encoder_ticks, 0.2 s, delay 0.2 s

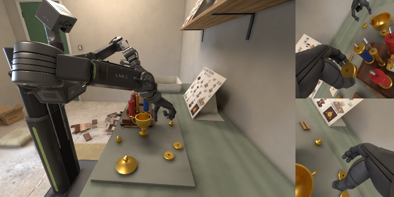R joints 114 44 -124 96 84 -40 36, 603 -182 134, 0 1 -100, 93 36 0, 56, tips 13 5 105, 20 74 106, 5 74 106, -8 34 55, -18 33 50. L joints 127 46 -119 123 82 -50 52, 478 97 208, 1 0 -100, -86 50 -1, 35, tips 13 -14 105, 20 -62 105, 5 -62 105, -8 -35 47, -18 -35 43. Torso joints 672. Base. Camera 567 -709 440, -6 93 -37, 100 6 0
3341,2548,642,3137,3007,1598,2457,56,13,5,105,20,74,106,5,74,106,-8,34,55,-18,33,50,3498,2567,697,3444,2980,1483,2636,35,13,-14,105,20,-62,105,5,-62,105,-8,-35,47,-18,-35,43,672,0,0,2048

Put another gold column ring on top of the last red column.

3242,2631,659,3042,2995,1641,2373,56,13,5,105,20,74,106,5,74,106,-8,34,55,-18,33,50,3534,2548,722,3527,2976,1447,2738,21,13,-27,103,19,-57,104,5,-56,104,-8,-35,47,-18,-34,43,672,0,0,2048
